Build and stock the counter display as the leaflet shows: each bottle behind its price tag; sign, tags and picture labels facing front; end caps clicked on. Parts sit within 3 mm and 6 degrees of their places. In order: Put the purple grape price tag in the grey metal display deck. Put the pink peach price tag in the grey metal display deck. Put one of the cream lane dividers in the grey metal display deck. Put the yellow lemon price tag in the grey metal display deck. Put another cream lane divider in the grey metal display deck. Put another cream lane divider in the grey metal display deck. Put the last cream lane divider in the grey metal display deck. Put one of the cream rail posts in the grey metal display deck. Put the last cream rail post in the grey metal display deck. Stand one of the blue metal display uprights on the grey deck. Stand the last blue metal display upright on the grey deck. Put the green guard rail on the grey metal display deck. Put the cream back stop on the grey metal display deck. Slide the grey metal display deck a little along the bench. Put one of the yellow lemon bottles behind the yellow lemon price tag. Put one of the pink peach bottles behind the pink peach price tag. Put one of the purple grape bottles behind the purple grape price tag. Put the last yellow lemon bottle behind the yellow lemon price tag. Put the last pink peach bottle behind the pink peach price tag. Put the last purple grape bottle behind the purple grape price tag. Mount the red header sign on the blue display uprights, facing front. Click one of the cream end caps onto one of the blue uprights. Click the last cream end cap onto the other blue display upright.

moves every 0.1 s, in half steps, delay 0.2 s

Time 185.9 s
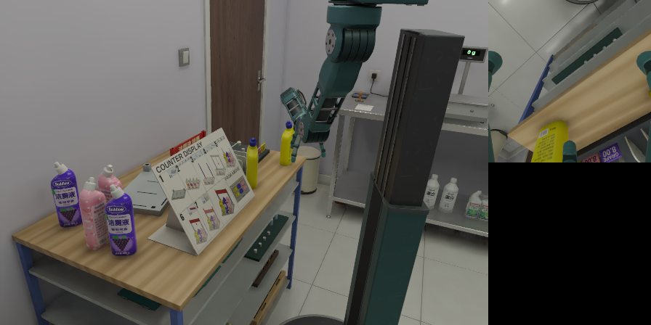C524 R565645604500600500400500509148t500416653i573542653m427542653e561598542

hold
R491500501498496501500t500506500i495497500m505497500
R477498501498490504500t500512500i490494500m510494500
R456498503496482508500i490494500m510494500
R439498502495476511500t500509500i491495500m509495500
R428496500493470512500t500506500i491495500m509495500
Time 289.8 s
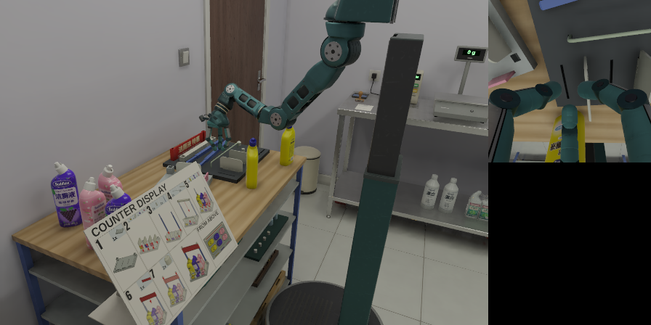C524 R478648621504599488590502544021t500481653i517510652m484509652e541605595

R555514561514534501500
R545520546512526501500
R532528530509518500500
R516524517
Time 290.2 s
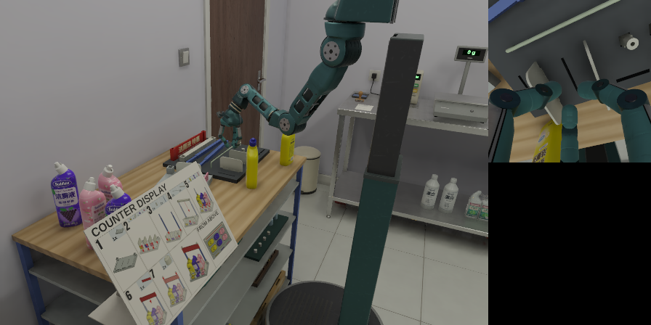C524 R490650635501600496598500520021t500481653i517510652m484509652e551610594

R506514506502504499500
hold
hold
hold
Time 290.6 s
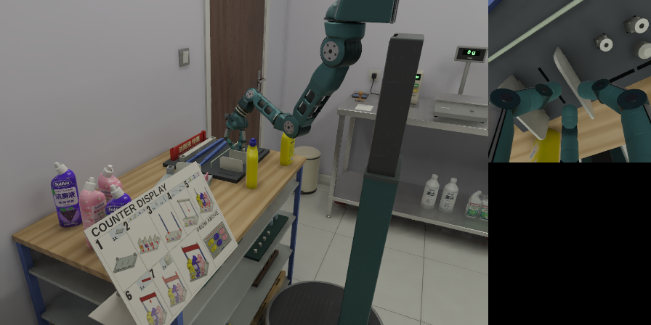C524 R495655639501600500599499511021t500481653i517510652m484509652e554612593

R500516500
R500534500
R502540499498500501500
R500532500
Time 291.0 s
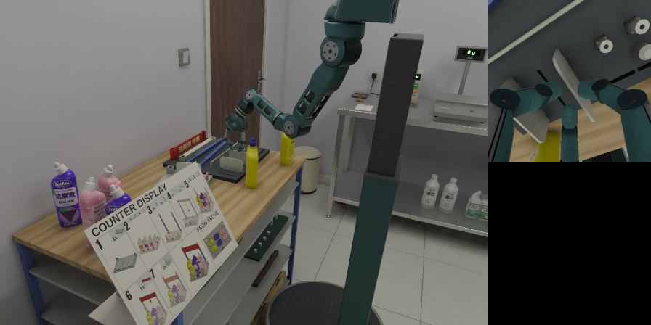C524 R495655640501600500599499511021t500481653i517510652m484509652e554612593

R500518500
hold
hold
Rt500503500i498499500m502499500
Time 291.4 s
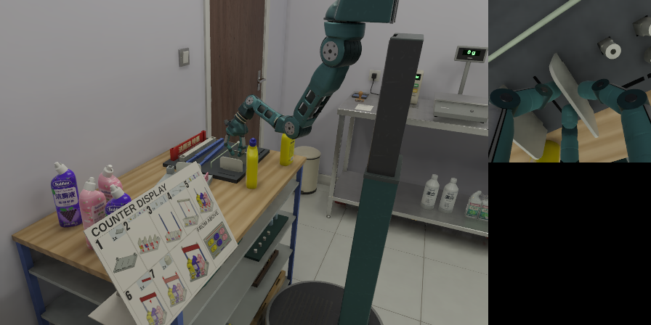C524 R495662640501600499599499511021t500481653i517510652m484509652e555613592

Rt500506500i496498500m504498500
hold
Rt500506500i496498500m504498500
Rt500506500i496498500m504498500
Rt500506500i496498500m504498500
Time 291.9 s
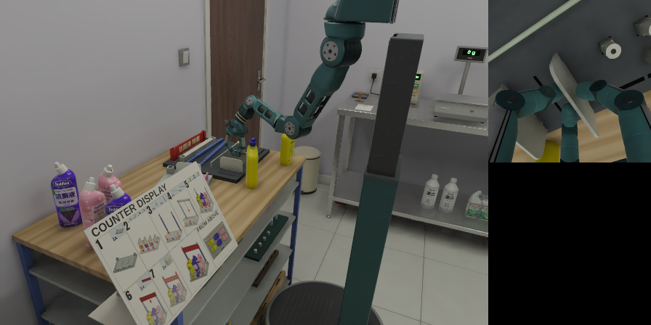C524 R495662639501600499599499511014t500486653i514508652m486508652e555613592

Rt500506500i496497500m504498500
Rt500500499i500500499m504498500
Ri500500499m504498500
Rm505497500
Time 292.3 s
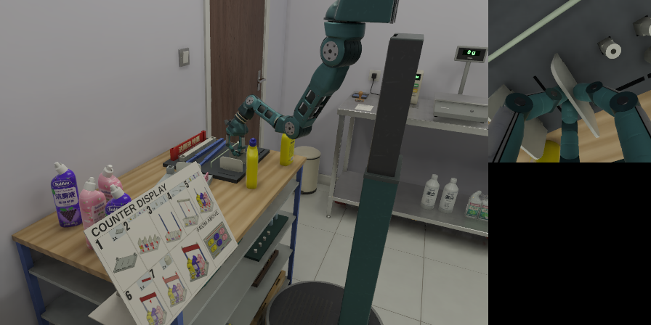C524 R495662639501600500599499511006t500491654i512507653m490506652e555613592

Rt500505498i494496497m505497497
Rt500514494i484491491m514492490
Rt500520489i475485483m522487482
Rt500521487i473485480m524486480
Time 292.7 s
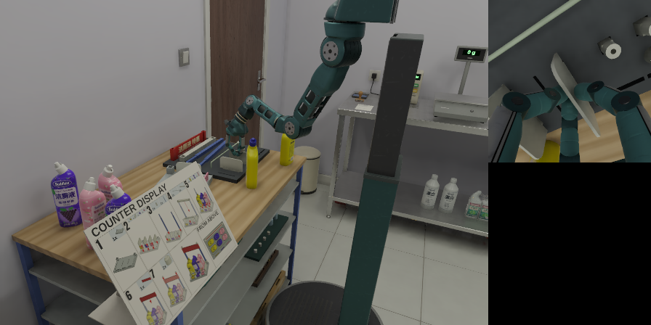C524 R495662639501600499599499511004t500490652i512507653m493504653e555613592

hold
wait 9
R500496500
R500478500
R499458498
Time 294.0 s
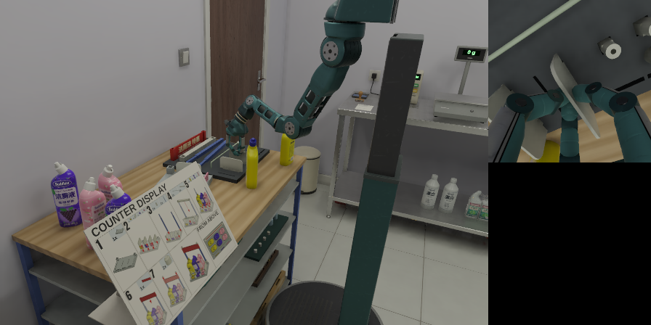C524 R495662639501600500599499511000t500494652i510506652m494503651e555613592

R488442490497498499500
R472436481497496499500
R448436467495492498500
R432440453494490497500
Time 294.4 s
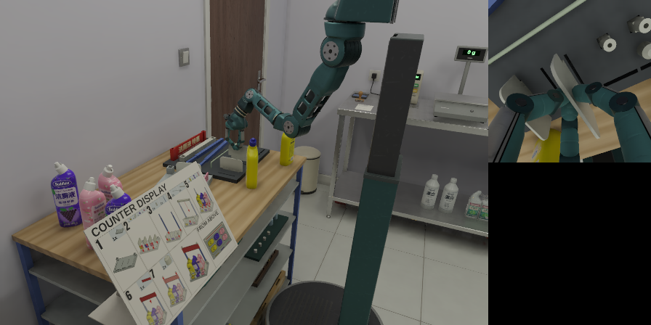C524 R494653638501600499599499512000t500494652i510506652m494503651e554612593

R421448442495488498500
R420458436495488498500
R419470430496488500500
R419478425497488499500
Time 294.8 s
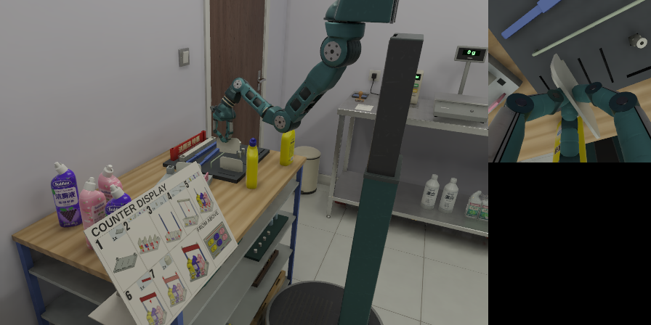C524 R479642628502600496598499519000t500494652i510506652m494503651e544607594

R422486422498488501500
R424490421498488501500
R426496417499488503500
R431502414500488504500
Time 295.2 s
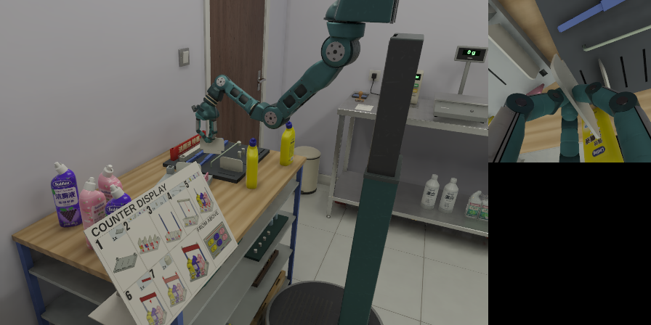C524 R463637613503600494596499527000t500494652i510506652m494503651e533602591

R439512410501492506500
R442522409504494507500
R447534410506496503500
R451544413505498502500
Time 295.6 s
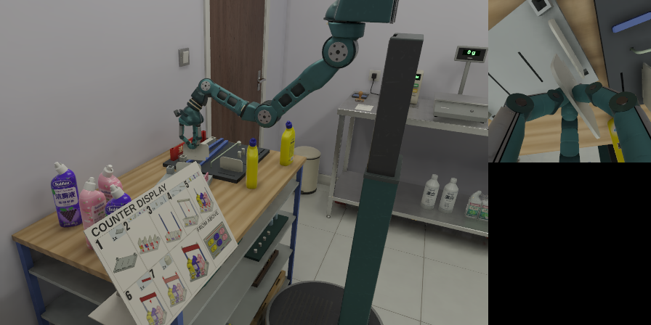C524 R449639595501600495594501534000t500494652i510506652m494503651e525598584

R458552425505500502500
R468554444505500502500
R483550468
R494542489
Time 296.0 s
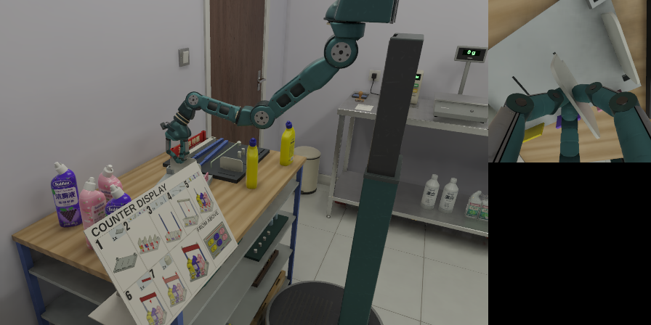C524 R439648579501600499594500535000t500494652i510506652m494503651e521597574

R500524500
R501508502
hold
hold
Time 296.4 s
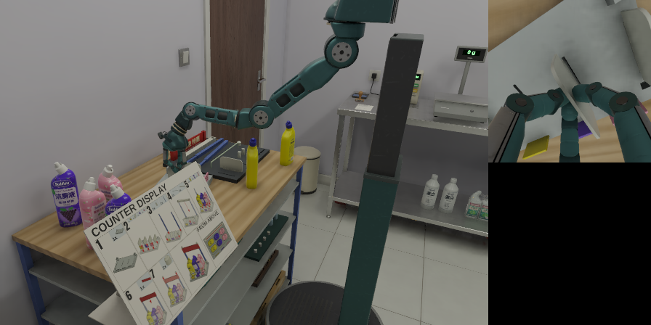C524 R438655576500600500594500535000t500494652i510506652m494503651e519596572

R500500500
R497504499504500495500
R496506500507500492500
R495506498
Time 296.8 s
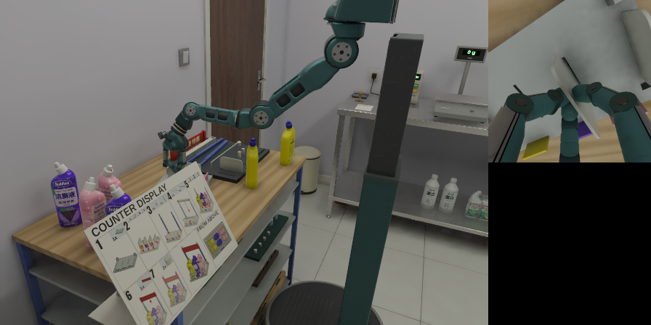C524 R438655576500600500594500535000t500494652i510506652m494503651e519596572

R499506498
hold
R502502499
R501502502
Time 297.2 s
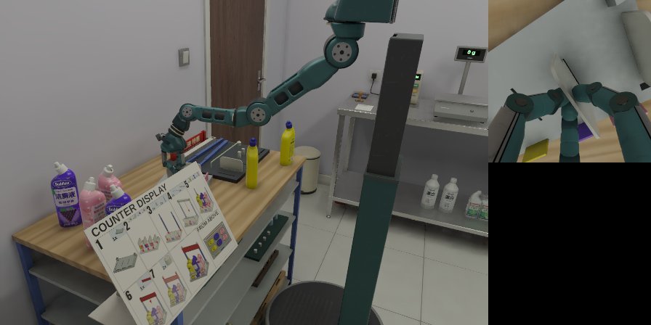C524 R437657576504600503593495535000t500494652i510506652m494503651e517593571

hold
R497502504
R496502502
R500504500501500502500
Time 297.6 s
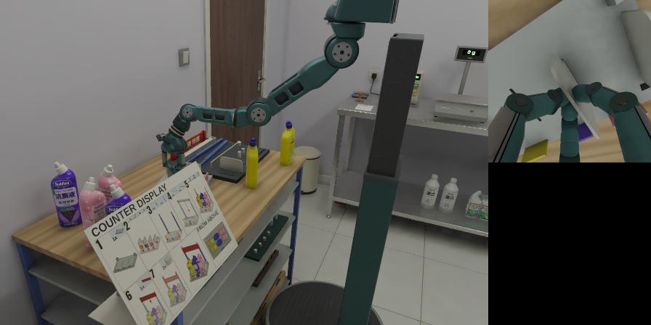C524 R437657576504600503593495535000t500494652i510506652m494503651e517593571

R504506498500500504500
R506508499501500506500
R504508500501500506500
R502510499
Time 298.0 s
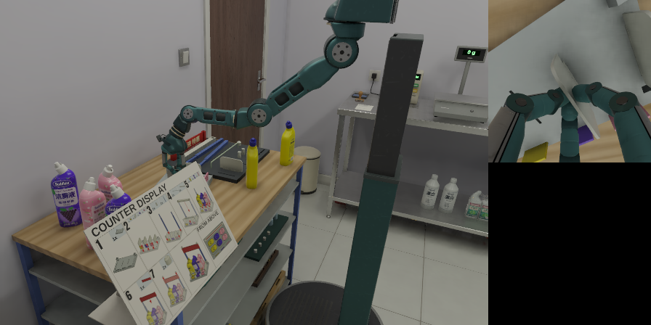C524 R437658576502600503593497535000t500494652i510506652m494503651e517594571

R500510500
R500510500
R500508500
R500506500
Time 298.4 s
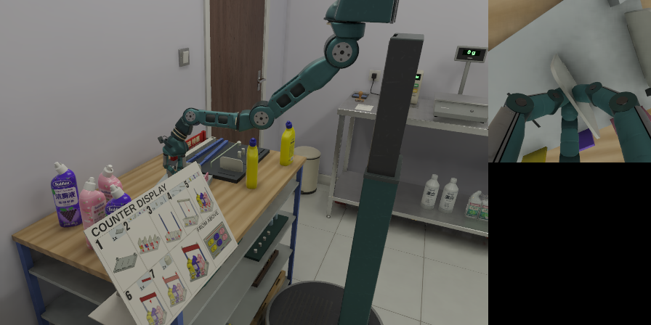C524 R438660576500600504594499535000t500494652i510506652m494503651e519596571

hold
hold
Rt500515491i480489487m518490486
Rt500505497i493496496m507496496
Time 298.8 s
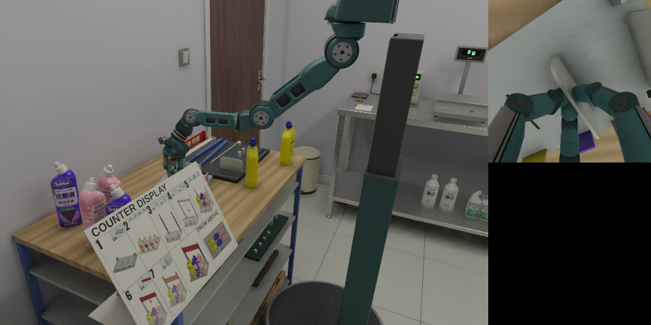C524 R438661576500600504594499535000t500494651i510506652m494503651e519596571

Rt500499500i501500500m499500500
Rt500499500
Rt500498500i501501500m499501500
R500502500t500498500i501501500m498501500
Rt500494500i504502500m494503500
Rt500491500i507504499m491505500
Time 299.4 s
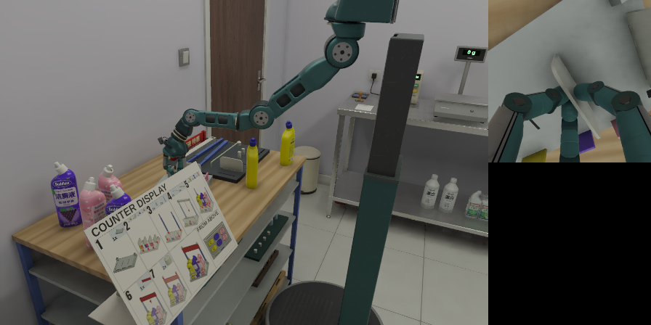C524 R438661576500600504594499535004t500491652i512507652m493504652e519596571

Ri506503500
Ri502501500
Ri499499501m498501501
hold
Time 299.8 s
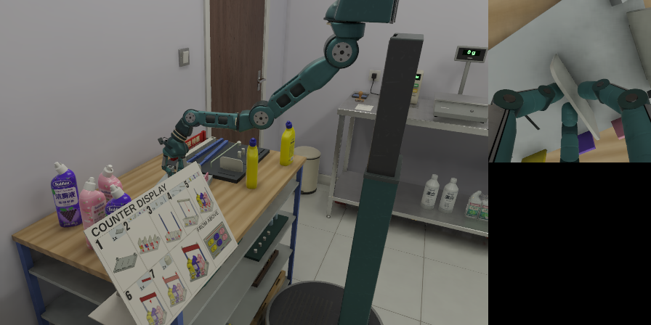C524 R438661576500600504594499535019t500483652i518510652m486508652e519596571

hold
hold
R500496500
R500476500
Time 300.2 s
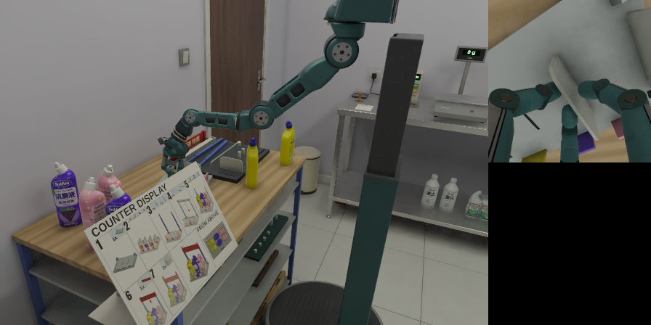C524 R438661576500600504594499535021t500482652i517510653m483510653e519596571

R503458501
R518450508505502502500
R537454519511506503500
R565462533515510508500
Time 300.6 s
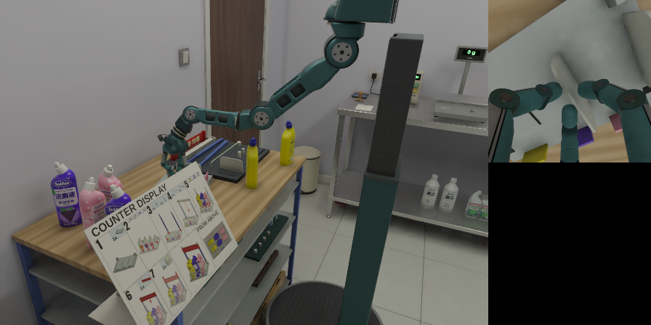C524 R438657576499600504594499535021t500482652i517510653m484510653e520596571

R585470545519512510500
R600480555519514510500
R600484564516514512500
R596490573507512512500
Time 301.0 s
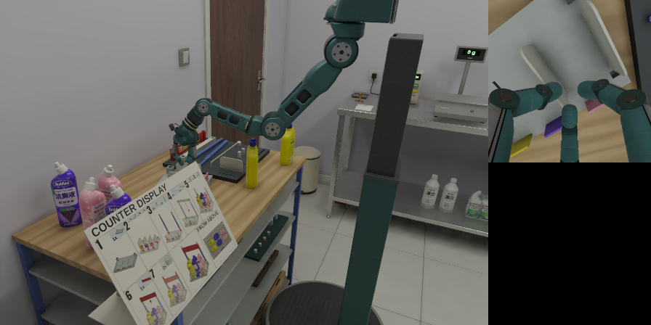C524 R447649581496599512595501531021t500482652i517510653m484509653e533607570

R590498579498510510500
R582506585490510507500
R578512590488510507500
R569518590485508506500
